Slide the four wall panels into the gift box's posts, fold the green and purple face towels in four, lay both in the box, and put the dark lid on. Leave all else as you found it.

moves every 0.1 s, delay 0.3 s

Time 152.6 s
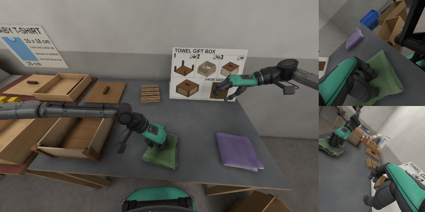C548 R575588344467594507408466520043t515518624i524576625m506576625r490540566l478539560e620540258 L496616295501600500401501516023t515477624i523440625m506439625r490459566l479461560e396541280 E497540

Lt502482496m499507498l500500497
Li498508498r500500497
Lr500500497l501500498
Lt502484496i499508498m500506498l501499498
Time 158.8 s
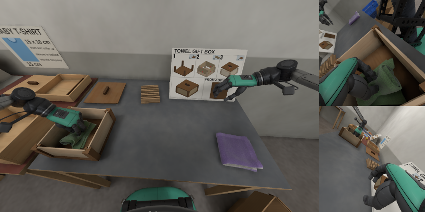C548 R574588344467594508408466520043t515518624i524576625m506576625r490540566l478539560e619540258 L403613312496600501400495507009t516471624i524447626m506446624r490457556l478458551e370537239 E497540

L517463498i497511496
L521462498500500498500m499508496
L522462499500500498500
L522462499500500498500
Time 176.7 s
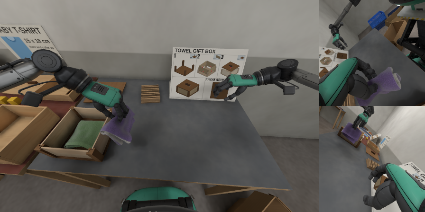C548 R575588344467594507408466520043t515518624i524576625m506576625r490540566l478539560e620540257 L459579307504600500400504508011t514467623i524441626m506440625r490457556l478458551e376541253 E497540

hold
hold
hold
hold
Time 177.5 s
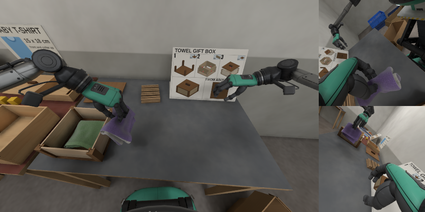C548 R575588344467594507408466520043t515518624i524576625m506576625r490540566l478539560e620540257 L459579307504600500400504508011t514467623i524441626m506440625r490457556l478458551e376541253 E497540

L478507501
L468511501
L465512501
L464513502
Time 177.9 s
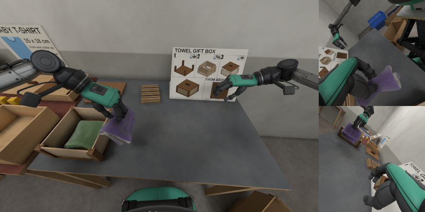C548 R575588344467594507408466520043t515518624i524576625m506576625r490540566l478539560e620540257 L457579307504600500400504508011t514467623i524441626m506440625r490457556l478458551e376541252 E497540

L465514502
L466515502500500501500
L467515502500500502500
L469516502
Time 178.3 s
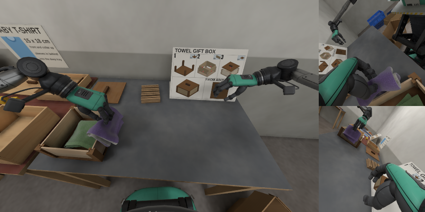C548 R575588344467594507408466520043t515518624i524576625m506576625r490540566l478539560e620540257 L441585308504600500400504508011t514467623i524441626m506440625r490457556l478458551e372540243 E497540

L471517501500500502500
L472518502500500502500
L473518502500500503500t503484495
L475518502
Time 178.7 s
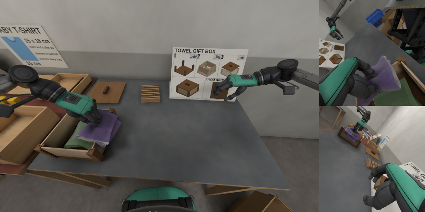C548 R575588344467594507408466520043t515518624i524576625m506576625r490540566l478539560e620540257 L428592309502600500400502508011t514467623i524441625m506440625r490457556l478458551e371539238 E497540

L476518501500500502500
L478518501500500502500
L479519501500500503500
L481519501e500499501
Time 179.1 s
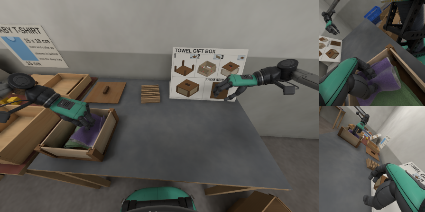C548 R575588344467594507408466520043t515518624i524576625m506576625r490540566l478539560e620540257 L418599309499600500400499508011t514467624i524441626m506440625r490457556l478458551e371540237 E497540

L483519501501500502500
L485518502501500502500
L488518501500500502500
L492512500
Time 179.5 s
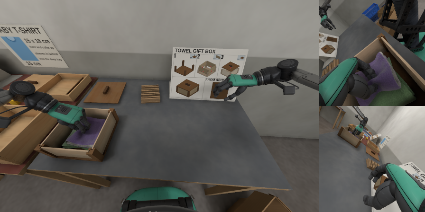C548 R575588344467594507408466520043t515518624i524576625m506576625r490540566l478539560e620540257 L410607310497600500400497508011t514467624i524441625m506440625r490457556l478458551e371540237 E497540

hold
hold
L497507500500500501500
hold
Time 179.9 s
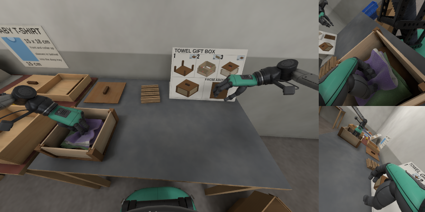C548 R574588344467594507408466520043t515518624i524576625m506576625r490540566l478539560e620540258 L406610311496600501400496508011t514467624i523441625m506440625r490457556l478458551e370541238 E497540

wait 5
Lt502487496i499507497m499506497
Lt501498499i500498499m500497499r500501502l500500503
Lt501511501i500487500m500487501r500502507l501503505
Lt501516501i500484500m500485501r500502509l501502505
Lt501517501i500484501m500485502l500501503
Lt501513500i500486501m500486502r500500504l500500502
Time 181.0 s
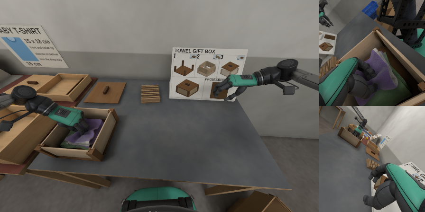C548 R574588344467594507408466520043t515518624i524576625m506576625r490540566l478539560e620540258 L406611311495600501400495508013t514467623i524439625m506438624r490458557l478459552e371541237 E497540

L502504499i500487501m500487502l500500502
Lt500500499i500488501m500489502
Lt500497500m500491502l501500502
hold
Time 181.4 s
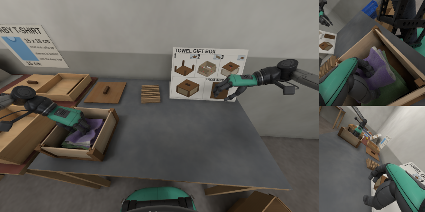C548 R575588344467594507408466520043t515518624i524576625m506576625r490540566l478539560e620540258 L406611311495600501400495507043t515485624i523427625m506427624r490460565l478461557e371541237 E497540

L502500499i501493500
L502492499
L502480499i501495501m501495502
L501467500i501498501m501497502
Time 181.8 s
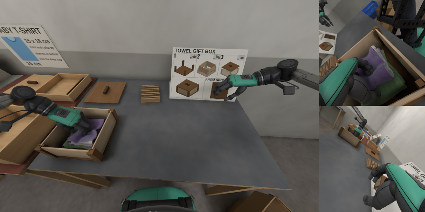C548 R575588344467594507408466520043t515518624i524576625m506576625r490540566l478539560e620540258 L406611311495600501400495507046t515483624i523423625m506422624r490460566l479461559e371541237 E497540

L500458500i501501501m500500501
L500456500i500506500m500505499
L501462500i500506499m500506498
L501471500i499505499
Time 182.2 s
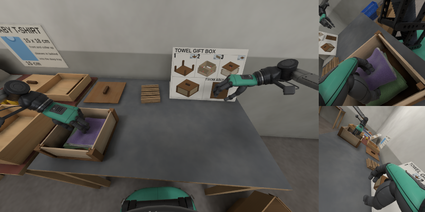C548 R575588344467594507408466520043t515518624i524576625m506576625r490540566l478539560e620540257 L406601310495600501400495508051t515483624i524417626m507417627r490460566l479461559e370538235 E497540

L500482500m500503500
L500492500
hold
hold
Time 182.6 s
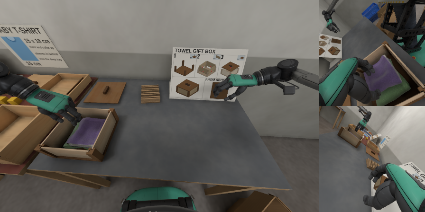C548 R575588344467594507408466520043t515518624i524576625m506576625r490540566l478539560e620540257 L406587310495600501400495507045t515483624i524424625m507423625r490460566l479461559e370536234 E497540

hold
B502503504
B506513514
B512527530
B517541544
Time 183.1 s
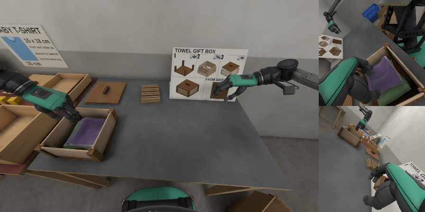C548 R575588344467594507408466520043t515518624i524576625m506576625r490540566l478539560e620540258 L406586310495600501400495508044t515483624i523424625m507424626r490460566l479461559e370536234 E497540

B521551556
B524557561
B524557563
B522553559
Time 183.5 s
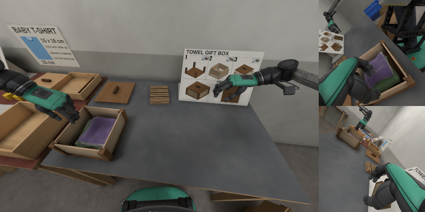C548 R574588344466594508408465520043t515518624i524576625m506576625r490540566l478539560e618540258 L406585310494600501400494508044t515483624i523424625m507424626r490460566l479461559e368536235 E497540

B518545551
B514534538
B509520522
hold
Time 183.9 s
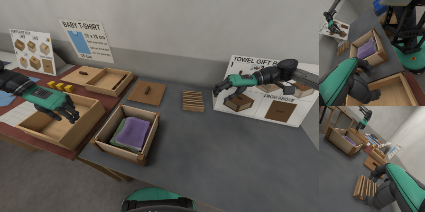C548 R575588344467594507408466520043t515518624i524576625m506576625r490540566l478539560e621540257 L407587310495600500400495508044t515483624i523424625m507424626r490460566l479461559e371536234 E497540

hold
hold
hold
hold
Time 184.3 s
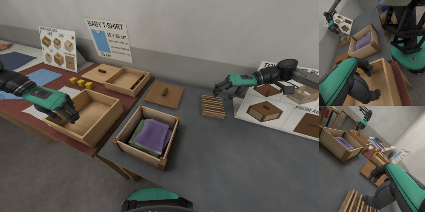C548 R575587344468594507408467520043t515518624i524576625m506576625r490540566l478539560e622540257 L407587310496600500400496507044t515483624i523424625m507424626r490460566l479461559e372536234 E497540

hold
hold
hold
hold
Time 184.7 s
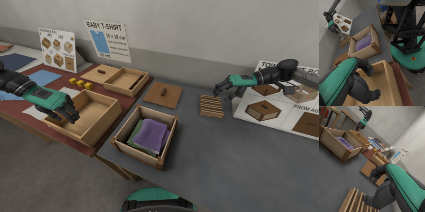C548 R575588344467594507408466520043t515518624i524576625m506576625r490540566l478539560e620540257 L406586310495600501400495508044t515483624i523424625m507424626r490460566l479461559e371536234 E497540

hold
R489499506501501498500t500502500i500498500m500498500 L503495505500497498500
R477499513502502496500t500503500i500499500m500499500 L508489512501493497500
R464499521502503493500t500507499i500497499m500497499r500501499l501501498 L513482520501489495500
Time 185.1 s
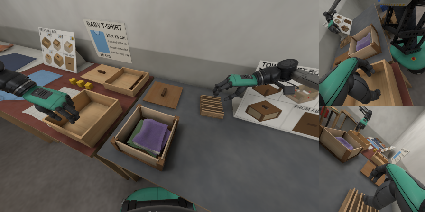C548 R575588344467594507408466520043t515518624i524576625m506576625r490540566l478539560e620540257 L406586310495600501400495508044t515483624i523424625m507424626r490460566l479461559e370536235 E497540

R457500526503504492500t500501500i500499500m500499500r500501500l501500500 L516477524501486494500
R450499530504504491500t500505500i500497500m500497500r500500499l500500499 L519474528501484492500
R448499531504504490500t500499501i500499501m500499501r500500501l500500501e479496532 L520473529502484492500
R448499531504504490500t500503500i500499500m500499500e475494534 L521472529502483492500
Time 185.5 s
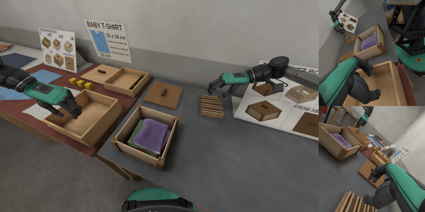C548 R567588349472596510407471522039t515521624i524574625m506574625r490540566l479539559e618541261 L409582315499600501400499499044t515483624i523424625m507424626r490460566l479461559e371537237 E497540

R448499530504505490500t500498500e471492535 L520472528502483492500
R448499530504505491500e467492535 L519473527502484492500
R448500531504505491500e461491536 L518477525502485493500
R451504530504504491500e458493533 L514487520502489495500
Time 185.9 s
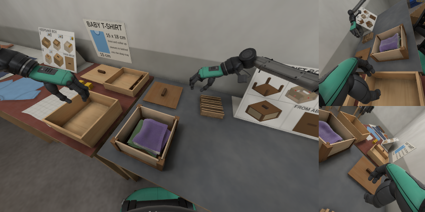C548 R547588361486598515405482526035t515523625i524572625m506572625r490540566l479539559e610540274 L418571326509600504403510477044t515483624i523424625m507424626r490460566l479461559e372537242 E497540

R453508529504504491500e455495529 L509496513501493497500
R459516525504503493500e457500524 L504501505501496498500
R464524521503503495500 L501501501
R472531517502502496500
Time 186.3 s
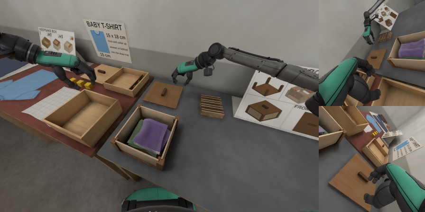C548 R527588374499598520405493531036t515522624i524572625m506572625r490540566l479539560e594537289 L425562336517598508411519458044t515483624i523424625m507424626r490460566l479461559e373537247 E497540

R478533514
R485532511501501499500
R490526507
R495515503
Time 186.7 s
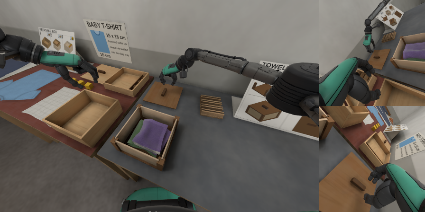C548 R511598384508597523406500534036t515522624i524572625m506572625r490540566l479539560e574540298 L426563338519598510413521455044t515483624i523424625m507424626r490460566l479461559e373537247 E497540

hold
hold
hold
hold
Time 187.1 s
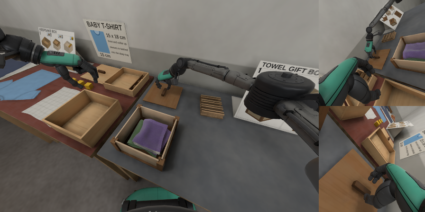C548 R508607386509597524406500535036t515522624i524572625m506572625r490540566l479539560e569545299 L426563338519598510413521455044t515483624i523424625m507424626r490460566l479461559e373537247 E497540

hold
hold
R501499500
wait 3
R501509501
R501518502
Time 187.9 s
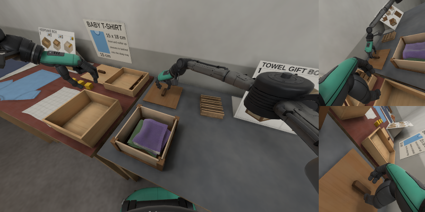C548 R508607387509597524406500535036t515522624i524572625m506572625r490540566l479539560e569544299 L426563338519598510413521455044t515483624i523424625m507424626r490460566l479461559e373537247 E497540

R500523501
R500519501
R500512500
hold
hold
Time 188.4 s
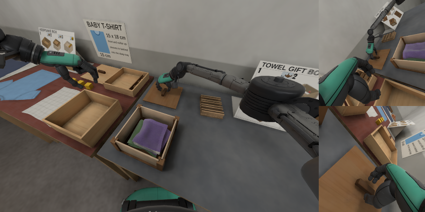C548 R508614387509597524406500535036t515522624i524572625m506572625r490540566l479539560e566549299 L426563338519598510413521455044t515483624i523424625m507424626r490460566l479461559e373537247 E497540

hold
Rt500503500i500499500m500498500
Rt500505500i500497500m500496500
Rm500496500
Rt500505500i500496500m500496500
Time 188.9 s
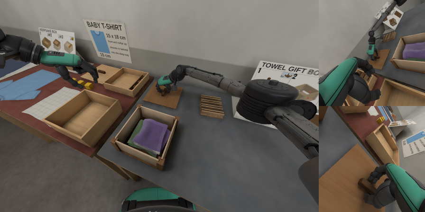C548 R508616387509597524406500535035t515522624i524571625m506572625r490540566l479539560e566549299 L426563338519598510413521455044t515483624i523424625m507424626r490460566l479461559e373537247 E497540

Rt500504500m500496500
Rt500504500i500496500m500496500
Rt500504500i500496500m500496500
Rt500499500i500496500m500496500
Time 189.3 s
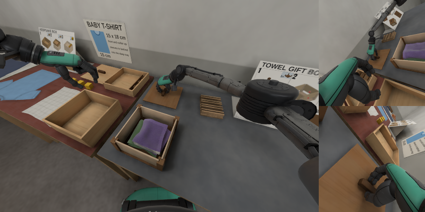C548 R508616387509597524406500535025t515528624i523569625m506567625r490540566l479539560e566549299 L426563338519598510413521455044t515483624i523424625m507424626r490460566l479461559e373537247 E497540

Ri500496500m500496500
Ri500495500m500496500
Ri500495500m500496500
Ri500495500m500496500
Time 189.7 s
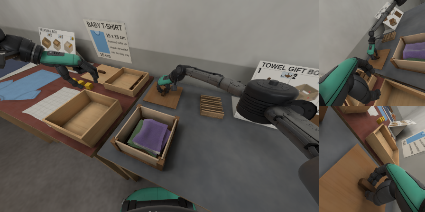C548 R508616387509597524406499535021t515528625i523566625m506562625r490540566l479539560e566549299 L426563338519598510413521455044t515483624i523424625m507424626r490460566l479461559e373537247 E497540

Ri500494500m500495500
Ri500494500m500501500
Ri500493500m500501500
Ri500493500
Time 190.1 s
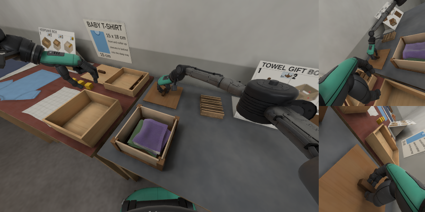C548 R508615387508597524406499535019t515527625i524562626m506558626r490540566l479539560e566549299 L426563338519598510413521455044t515483624i523424625m507424626r490460566l479461559e373537247 E497540

Ri500492499
Rt500507499i499495498m500497499
Rt501519495i498491496m500492497r500500498l500500498
Rt502529490i497488494m499488494r500500497
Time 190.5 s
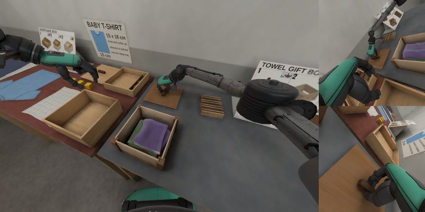C548 R508615387508597524406499535017t515526625i524557627m506559625r490540566l479539560e566549299 L426563338519598510413521455044t515483624i523424625m507424626r490460566l479461559e373537247 E497540

Rt503531488i497485493m499489494l501500497
Rm499488494r500500497
Ri497484494r500500497l501501497
hold
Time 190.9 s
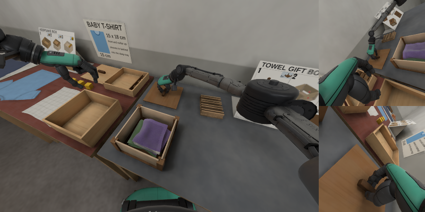C548 R508616387509597524406499535013t515529624i524556626m506556625r490540564l479539558e566549299 L426563338519598510413521455044t515483624i523424625m507424626r490460566l479461559e373537247 E497540

Rr500500497l500500498
R500501499l500500498
R500492498r500501497l500500498e505491501
R500480496
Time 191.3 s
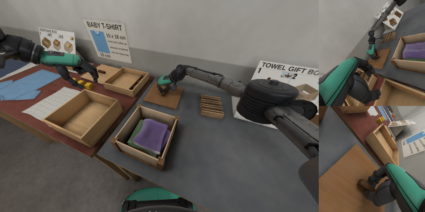C548 R508615387508597524406499535012t516529624i525555626m506556625r490540561l479540555e566549299 L426563338519598510413521455044t515483624i523424625m507424626r490460566l479461559e373537247 E497540

R498463491r500501498l500501498
R496452483t503526491i496486494m499489494r499501498
R494449475t503528490i496485494m499488494
R493454469t503529489i496484493m499487493r499501499l500501499e525469493
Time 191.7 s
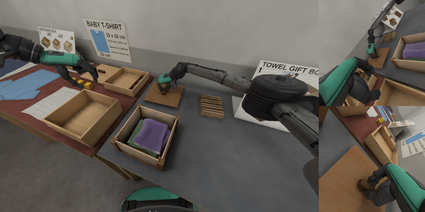C548 R508610386509597524406500535012t515529624i525556626m506556625r490541558l479540553e568546298 L426562338519598510413521455044t515483624i523424625m507424626r490460566l479461559e373537246 E497540

R491466460i496484493r500502499e525471491
R489476452
R487489446499501499500
R486495445
